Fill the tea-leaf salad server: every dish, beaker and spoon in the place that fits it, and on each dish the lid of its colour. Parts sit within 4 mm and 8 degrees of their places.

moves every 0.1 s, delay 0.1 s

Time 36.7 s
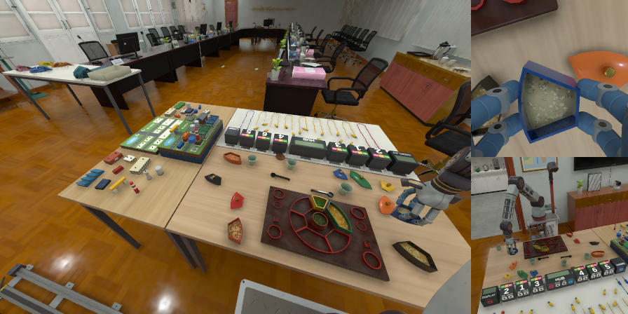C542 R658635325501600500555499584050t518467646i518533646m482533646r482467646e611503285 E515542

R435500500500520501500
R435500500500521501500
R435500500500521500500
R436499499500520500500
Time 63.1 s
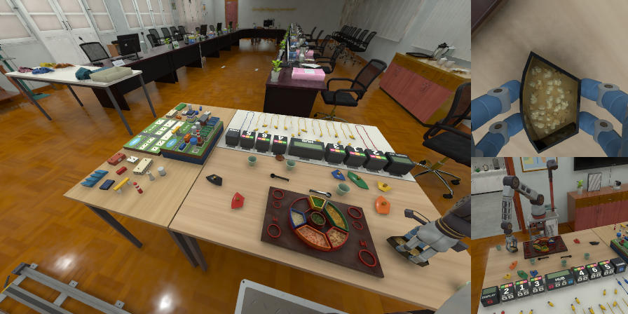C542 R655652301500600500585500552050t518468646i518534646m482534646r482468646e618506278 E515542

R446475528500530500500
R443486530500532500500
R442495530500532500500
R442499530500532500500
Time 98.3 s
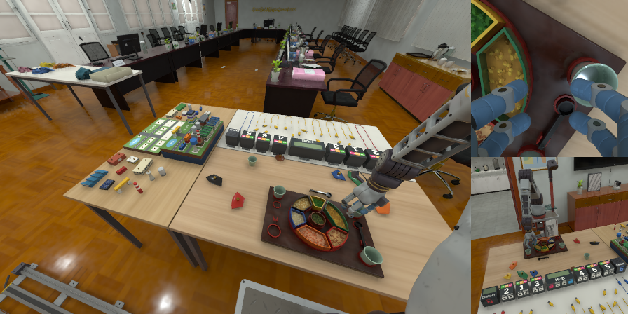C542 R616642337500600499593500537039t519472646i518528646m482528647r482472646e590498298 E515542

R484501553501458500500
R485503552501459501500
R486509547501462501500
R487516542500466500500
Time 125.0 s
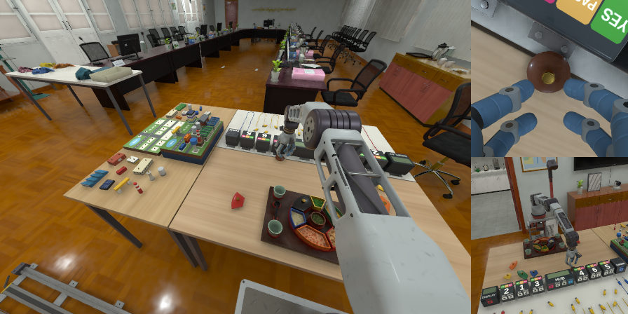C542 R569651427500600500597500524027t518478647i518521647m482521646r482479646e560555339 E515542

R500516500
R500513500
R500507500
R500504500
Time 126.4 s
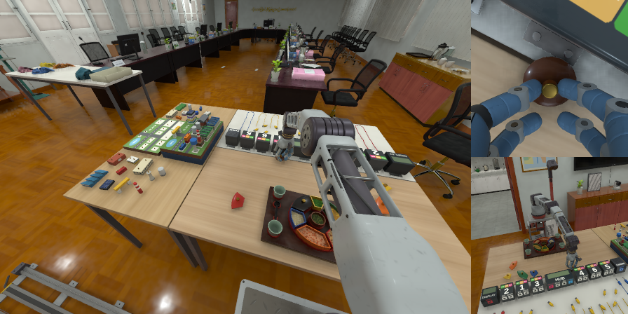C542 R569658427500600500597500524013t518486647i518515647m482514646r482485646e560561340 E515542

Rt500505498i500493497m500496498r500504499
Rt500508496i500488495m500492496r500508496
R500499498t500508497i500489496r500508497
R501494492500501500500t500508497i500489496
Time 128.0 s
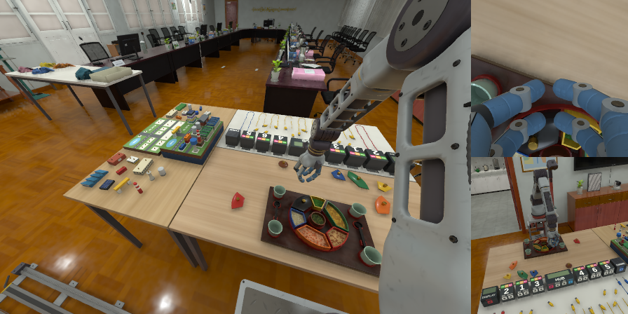C542 R578635361500600501600500508007t518488646i518511647m482512646r482488646e565496307 E515542

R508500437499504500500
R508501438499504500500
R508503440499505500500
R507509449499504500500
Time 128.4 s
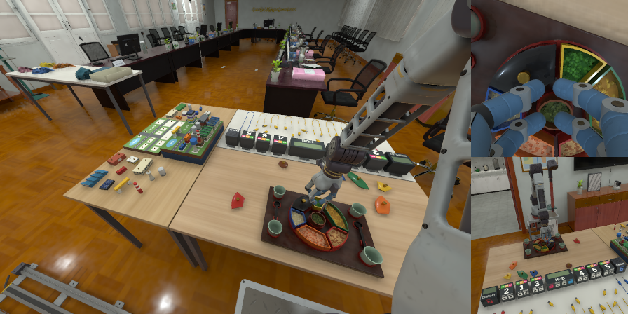C542 R581636338500600501600500503007t518488646i518511647m482512646r482488646e568490298 E515542

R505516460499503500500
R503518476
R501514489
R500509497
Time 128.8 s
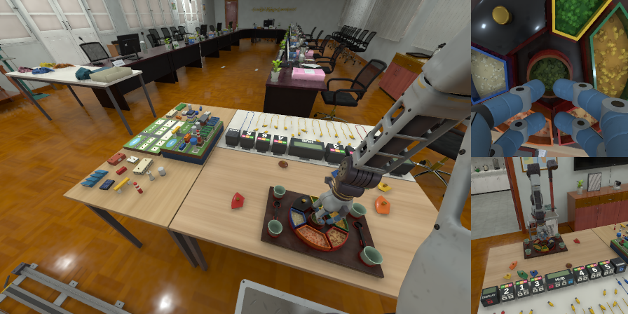C542 R583642323500600500600500499007t518488646i518511647m482512646r482488646e572489296 E515542

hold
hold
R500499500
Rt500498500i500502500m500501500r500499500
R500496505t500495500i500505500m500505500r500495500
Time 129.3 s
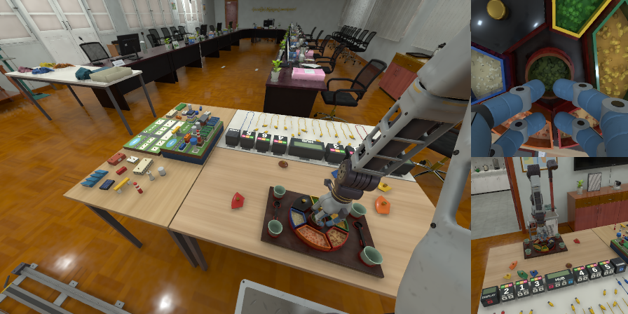C542 R583643323500600500600500499007t518488646i518512647m482512646r482488646e573490297 E515542

R499491512500499500500t500492500i500508500m500508500r500492500
R496490525500498500500t500492500i500508500m500509500r500492500
R495493538500497500500i500506500m500506500r500494500
R494497549500496500500
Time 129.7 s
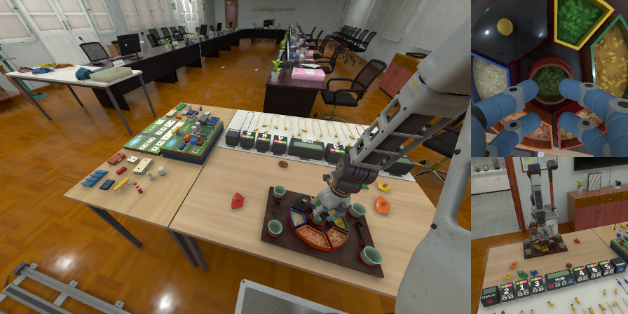C542 R582640328500600500600500501021t518481646i518518647m482518646r482482646e571490297 E515542

R493499556500495500500
R492500559500495500500
R492500559501495500500
R491500559501495500500
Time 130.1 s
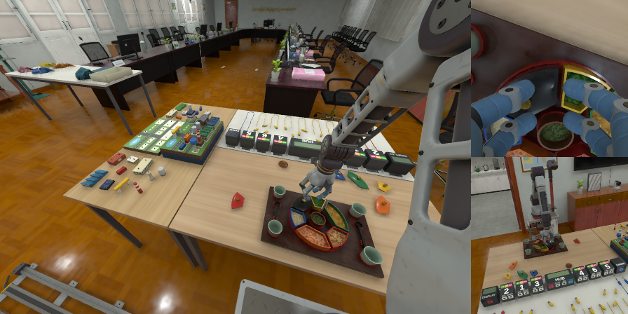C542 R579639354500600499600500508027t518479646i518521647m482521646r482479646e566498308 E515542

R491500559500495500500
R492501559500496500500
R492501559501495500500
R492504559501495500500
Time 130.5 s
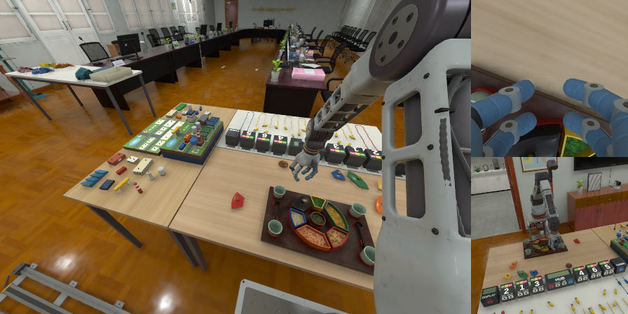C542 R576639377500600499599500514027t518479646i518521647m482521646r482478646e564506316 E515542

R492508559501495500500
R493516555501496500500
R494522548501496500500
R495521535
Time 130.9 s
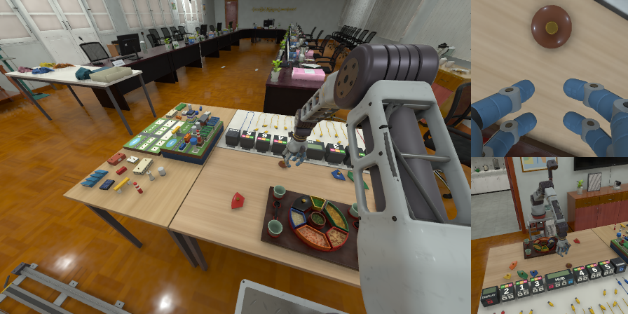C542 R572644404500600499598500522027t518479646i518521647m482521646r482478646e561529330 E515542

R497515522501498500500
R499507511
hold
hold
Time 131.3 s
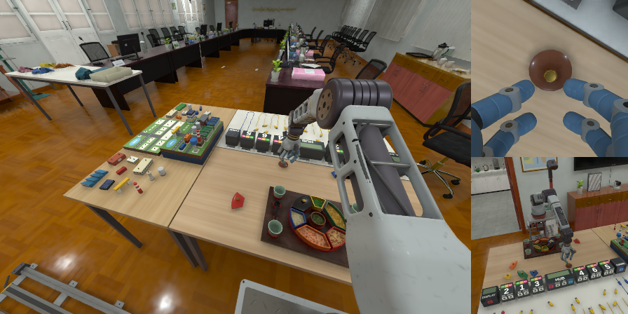C542 R571650413500600500597500525027t518479646i518521647m482521646r482478646e561537334 E515542

hold
R501507501
R501514500
R501517500
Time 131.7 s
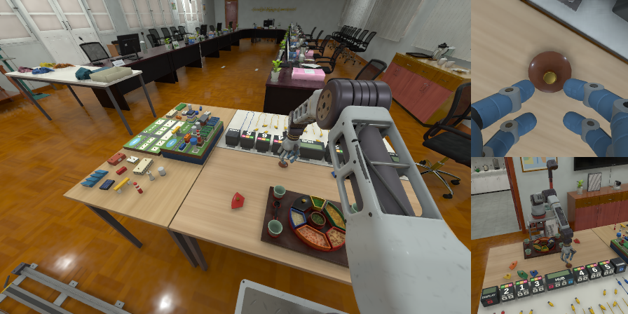C542 R571650413500600500597500525027t518479646i518521647m482521646r482478646e561537334 E515542

R500515500
R500513500
R500508499
hold
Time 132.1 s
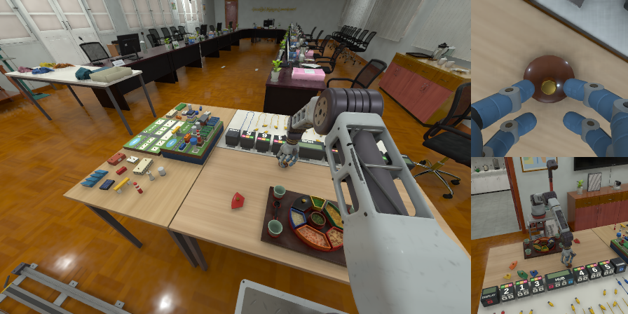C542 R571657413500600500597500525027t518479646i518521647m482521646r482478646e561541335 E515542

R500501500
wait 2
Rt500501500i500498500m500499500r500501500
R500501501t500504500i500495500m500495500r500505500
hold
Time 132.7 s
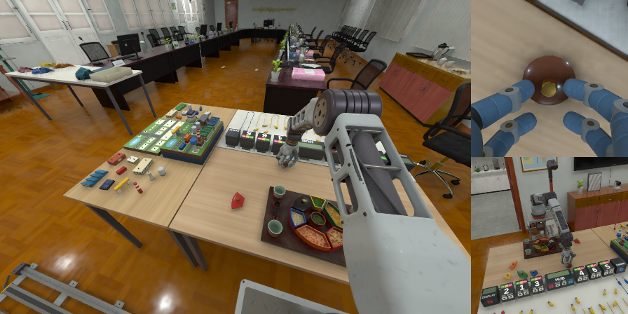C542 R571658413500600500597500525025t518479646i518521647m482521646r482479646e561542336 E515542

Rt500504500i500495500m500495500r500505500
Rt500504500i500495500m500495500r500505500
Rt500504500i500495500m500495500r500505500
Rt500504500
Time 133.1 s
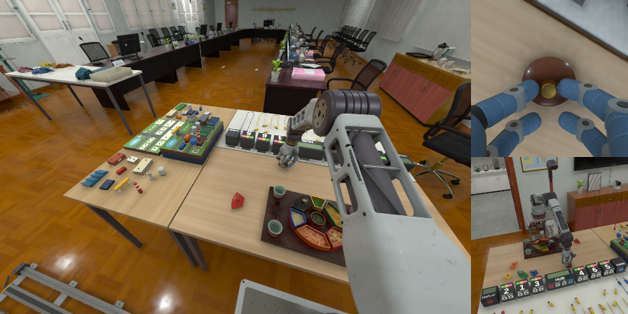C542 R571658413500600500597500525014t518484646i518515647m482515647r482485647e561542336 E515542

Rt500502499i500495498m500496498r500504498
Rt500506497i500490495m500492496r500508496
R500499499
R501494493t500507498i500490497m500494498r500506498
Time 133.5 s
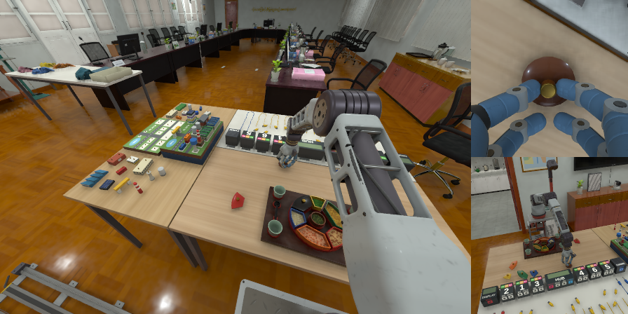C542 R571658413500600500597500525011t518485646i518513646m482508644r482491644e561542336 E515542

R502487485500501500500t500507498i500491497
R504475471500503500500
R506465458500504500500
R508460447500504501500
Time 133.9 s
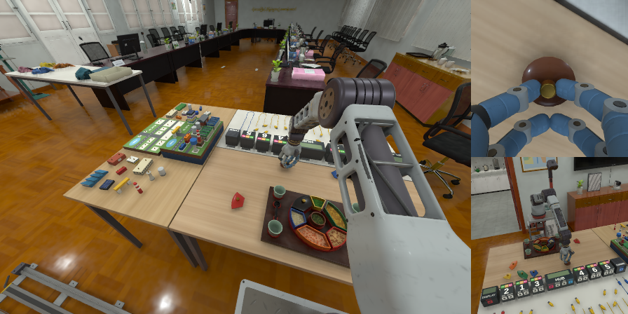C542 R572653406500600500597499523011t518486646i518513646m482507644r482493644e562532332 E515542

R508463441499504501500
R508471439499504500500
R508481439499504500500
R508491439499505500500
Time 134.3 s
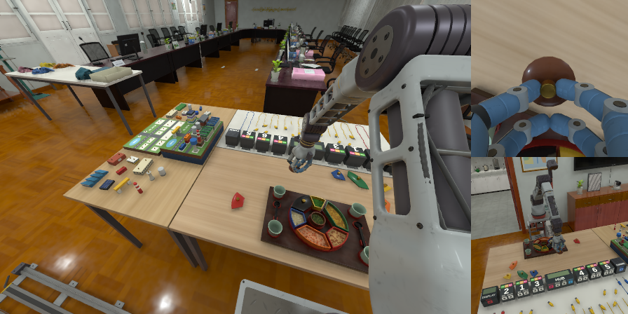C542 R576637382500600501599500517011t518486646i518513646m482507644r482493644e564507317 E515542

R508497439499505500500
R508500439499504500500
R508500439499504500500
R508501439499505500500
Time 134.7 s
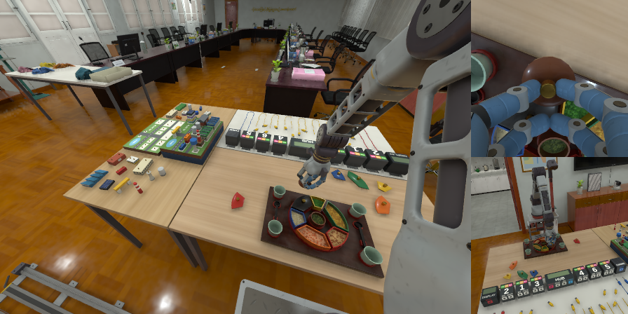C542 R579635355500600501599500510011t518486646i518513646m482507644r482493644e566494304 E515542

R508504441499505500500
R507511449500504500500
R505517459500503500500
R503517473
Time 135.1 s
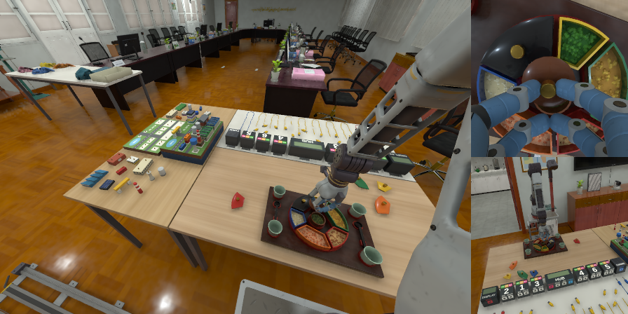C542 R582638331500600501600500503011t518486646i518513646m482507644r482493644e570488295 E515542

R502513486499501500500
R501507495
hold
hold
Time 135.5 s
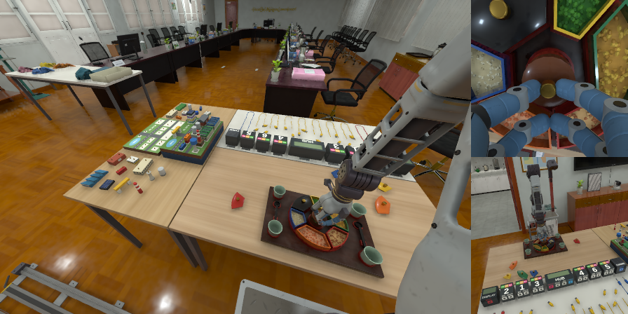C542 R583643323500600500600500502011t518486646i518513646m482507644r482493644e573490297 E515542

hold
R500501500
R501503501
R501505501
R500506500
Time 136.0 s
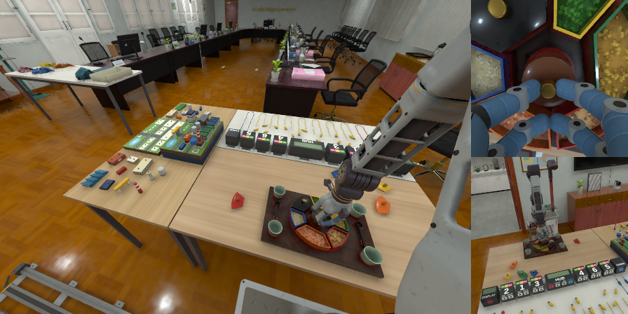C542 R583644323500600500600500502011t518486646i518513646m482507644r482493644e573491298 E515542

R500506500
R500505500
hold
hold
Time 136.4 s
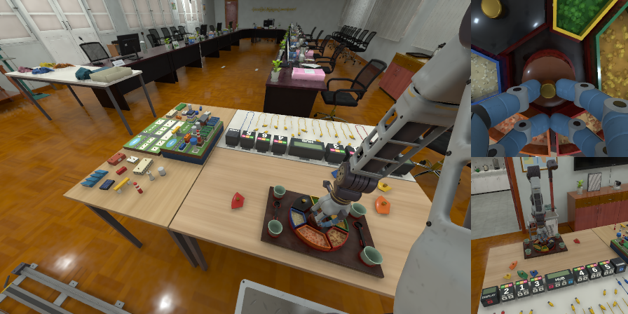C542 R583646323500600500600500502011t518486646i518513646m482507644r482493644e574493300 E515542

hold
R500501500t500504499i500495499m500499500r500501500
Rt500501500i500499500m500499500r500501500
Rt500499500i500501500m500501500r500499500
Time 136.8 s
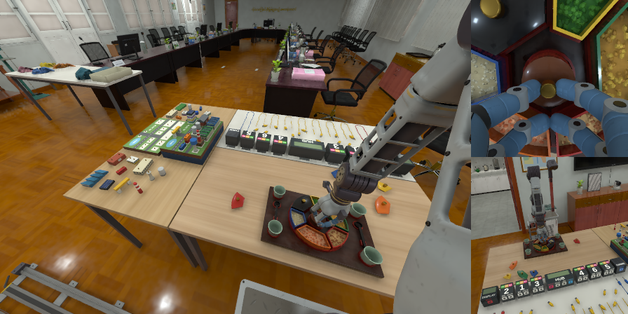C542 R583647323500600500600500502011t518486647i518513647m482507644r482493644e574493300 E515542

hold
Rt500499500i500501500m500502500r500498500
R500499500t500499500
R500494500t500495499i500505499m500506500r500494500
R500487500t500493499i500507499m500510501r500490501
R504483502500501500500t500495500i500506500m500510502r500490502
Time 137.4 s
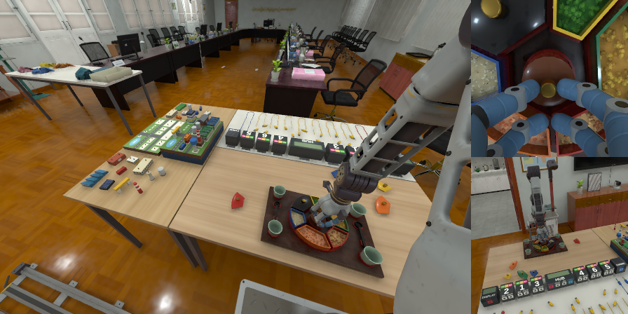C542 R583646323500600500600500502016t518483647i518515647m482509644r482490644e574492299 E515542

R510484505500502500500m500508502r500492502
R524490511500506500500t500500501
R538496518500509500500m500503501r500497501
R550500524500512500500
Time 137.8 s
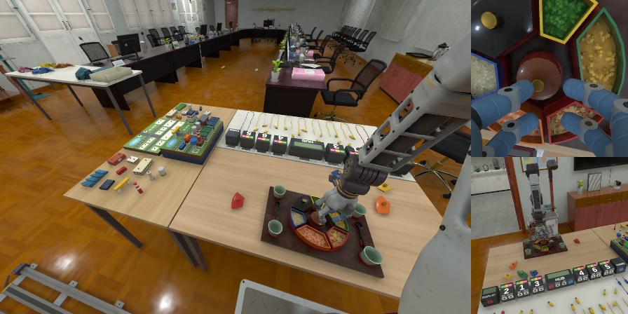C542 R591639326500600500600500495027t518478647i518521647m482520646r482480646e577490294 E515542

R556501527500513500500
R560501528500514500500
R560500528500514499500
R560500529500514499500
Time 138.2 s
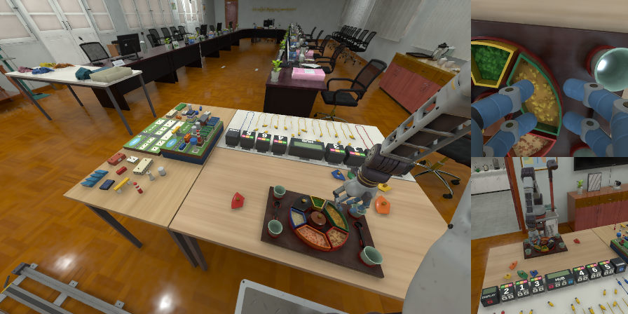C542 R612639336499600500598501478027t518478647i518521647m482521647r482479647e587495296 E515542

R559501529500514499500
R560501528500515499500
R560500528500515499500
R560500529501514500500
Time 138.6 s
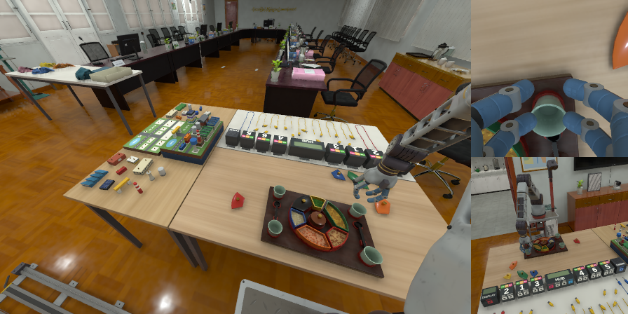C542 R641639350500600499589500455027t518478647i518521647m482521647r482479647e603510300 E515542

R559501529501514500500
R560503528500514499500
R559506528500514499500
R553512526501513499500
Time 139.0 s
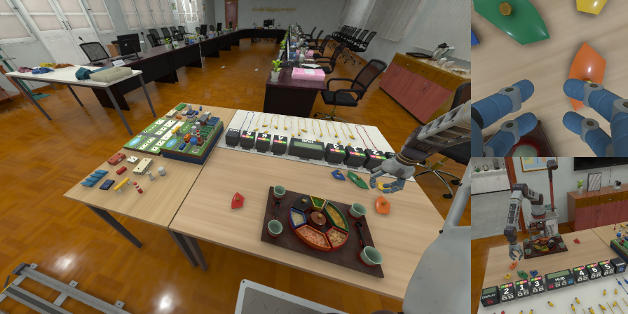C542 R667640362499600499578500437027t518478647i518521647m482521647r482479647e615529305 E515542

R546519523501511499500
R536520518500508499500
R525516513500506499500
R515509507
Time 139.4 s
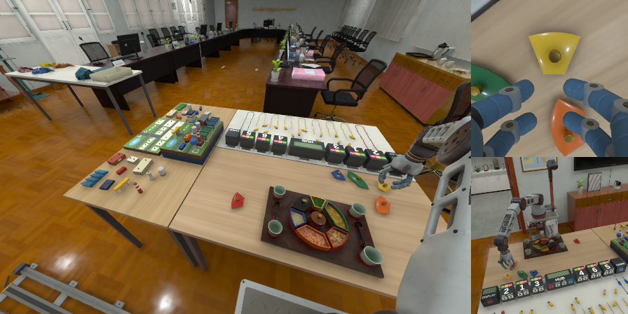C542 R684647369499600499568500427027t518478647i518521647m482521647r482479647e622550308 E515542

R506504503501501499500
R501500501
hold
hold
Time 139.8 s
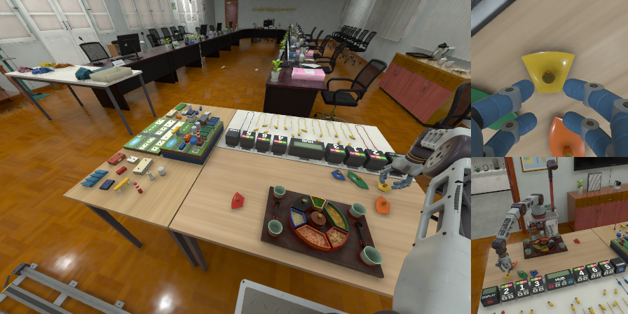C542 R688649371500600500566500425027t518478647i518521647m482521647r482479647e624558308 E515542

R500504500
R500511500500499500500
R500517501
R500517501
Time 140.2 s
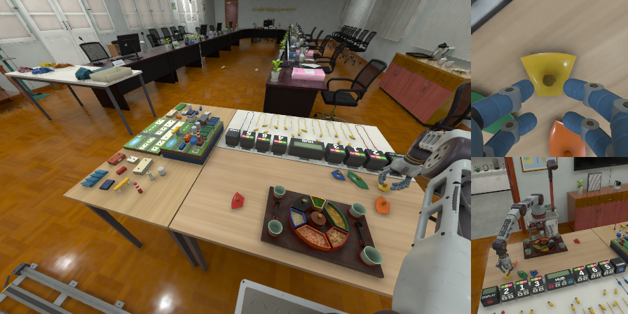C542 R687652371500600500567500426027t518478647i518521647m482521647r482479647e624559308 E515542

R499514500
R500509500
R500504500
R500502500
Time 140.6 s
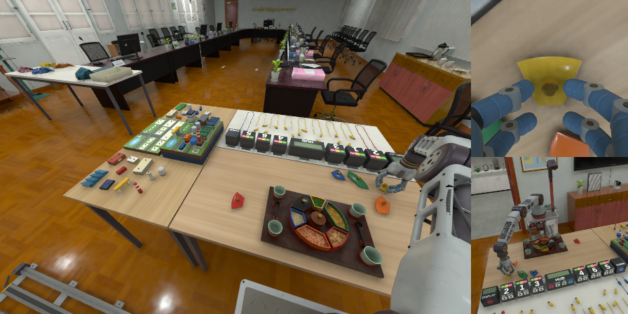C542 R687657372500600500567500426027t518478647i518521647m482521647r482479647e624564309 E515542

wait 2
Rt500501500
R500501499t500505500i500496500m500496500r500504500
R500502499t500506500i500495500m500495500r500505500
Rt500506500i500495500m500495500r500505500
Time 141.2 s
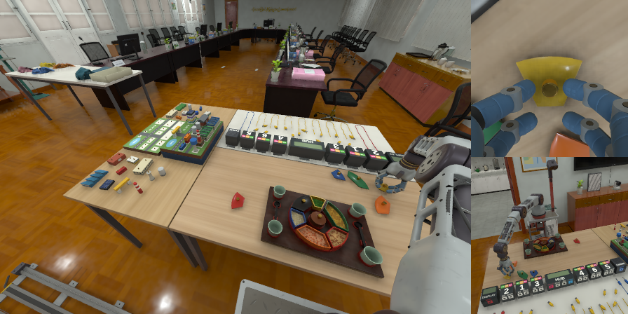C542 R687658371500600500567500426023t518481647i518520647m482520647r482480647e624564309 E515542

R500501500t500506500i500495500m500495500r500505500
Ri500495500m500495500r500505500
Rt500504498i500494498m500495498r500505498
Rt500507497i500490496m500491496r500509496
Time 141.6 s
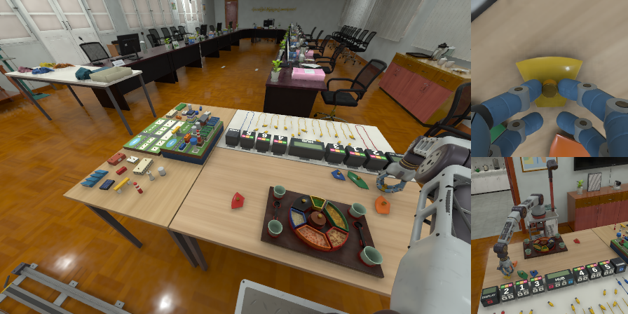C542 R687658371500600500567500426013t518486647i518515647m482513646r482487646e624564309 E515542

hold
Rt500508497i500490496m500493498r500507498
R499499500
R493493498500499500500
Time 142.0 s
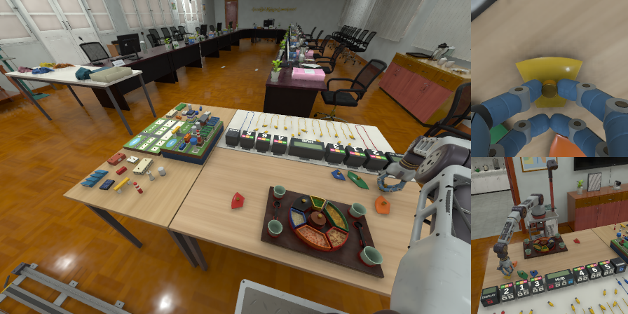C542 R687658371500600500567500426011t518487646i518514646m482507644r482493644e624564309 E515542

R484485495500498500500
R472474491500496500500
R460467488500494500500
R449467485500493500500
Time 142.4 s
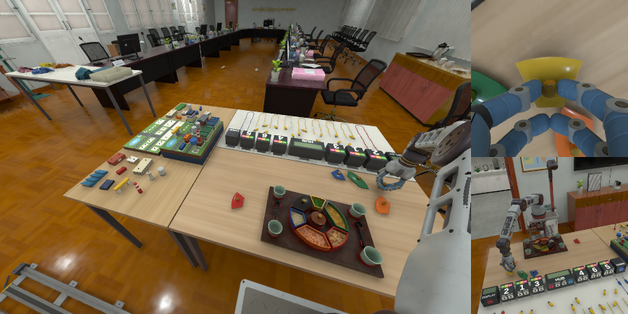C542 R678650368500600500570500429011t518487646i518514646m482507644r482493644e621549308 E515542

R442475482500492500500
R438485480500491501500
R436494480499491501500
R436499480499492501500
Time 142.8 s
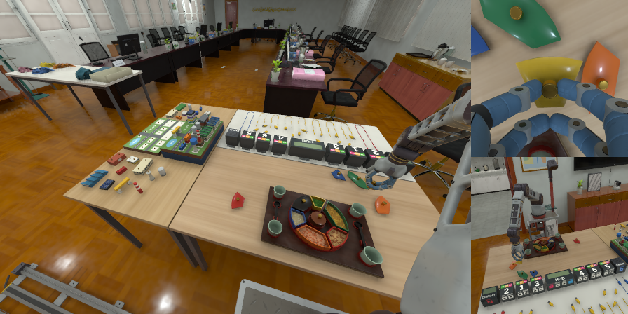C542 R650641360501600501579500439011t518487646i518514646m482507644r482493644e605516305 E515542

R437500480499491501500
R437500480499491501500
R437500481500491500500
R437499481500492500500
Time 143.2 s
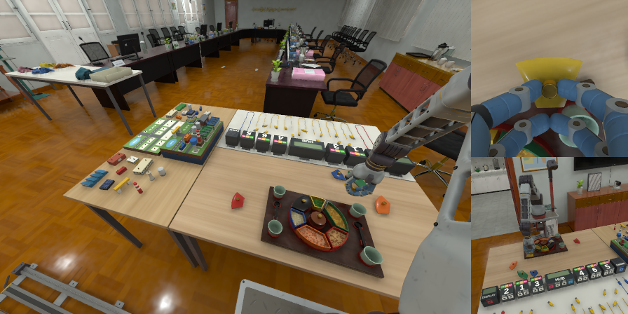C542 R626641353500600500586500449011t518487646i518514646m482507644r482493644e595507303 E515542

R438500481500492501500
R441501482499492501500
R446500483499492501500
R458503487500494501500
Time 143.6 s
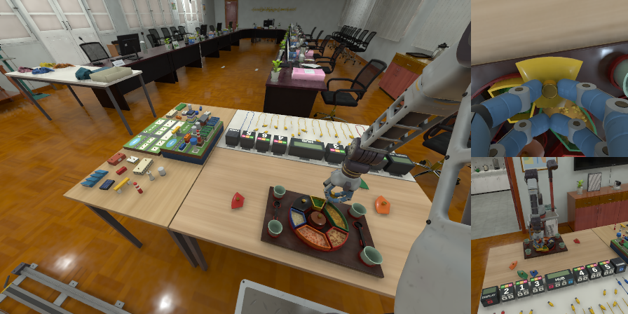C542 R599641345501600500591499460011t518487646i518514646m482507644r482493644e581498302 E515542

R473507491500496501500
R487507496
R495503498
R499500500500500500500
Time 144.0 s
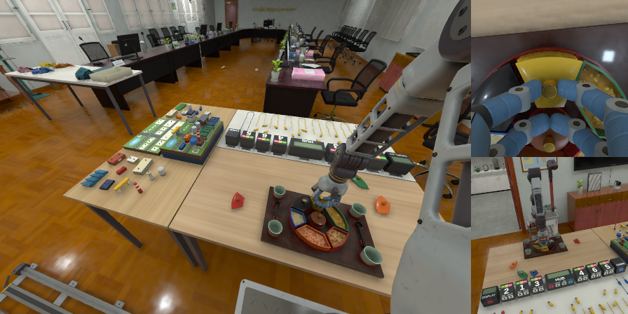C542 R589643342500600500593500464011t518487646i518514646m482507644r482493644e575496303 E515542

hold
hold
R500501501
R500503501
R500505501
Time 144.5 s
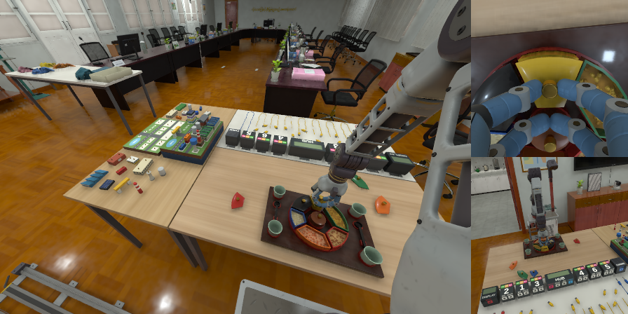C542 R589643342500600500593500464011t518487646i518514646m482507644r482493644e574496303 E515542

R500506500
R500506500
R500504500
R500502500
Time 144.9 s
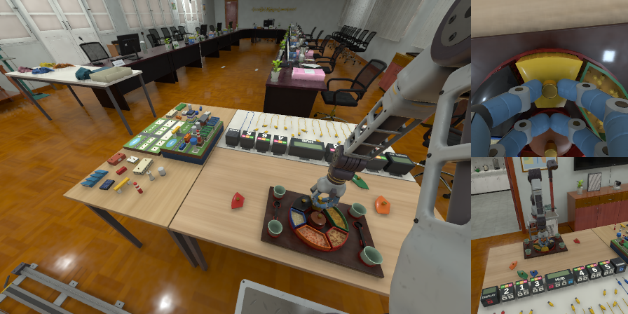C542 R589646342500600500593500464011t518487646i518514646m482507644r482493644e575498305 E515542

R500501500
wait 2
Rt500505498i500492497m500498499r500502499
R500501500t500502500i500497500m500499500r500501500
Rt500499500i500501500m500501500r500499500
hold
Rt500499500i500501500m500501500r500499500
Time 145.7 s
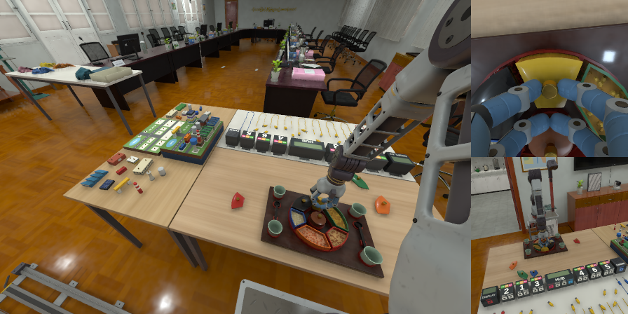C542 R589647342500600500593500464014t518486647i518516647m482508644r482492644e575498306 E515542

R500500500t500499500i500501500m500501500r500499500
R500494500t500497500i500503500m500503500r500497500
R500487501500501500500t500493500i500507500m500509501r500491501
R503483502500502500500i500506500m500511502r500489502
R509483505500503500500i500503500m500510502r500490502
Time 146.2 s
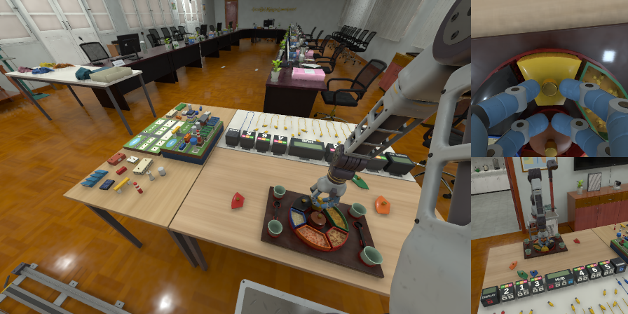C542 R589644342500600500593500464020t518483647i518518647m482510644r482489644e575497304 E515542

R521489513500507500500
R532496520500512500500m500504501
R544501527500516500500
R551500531500519500500r500499500
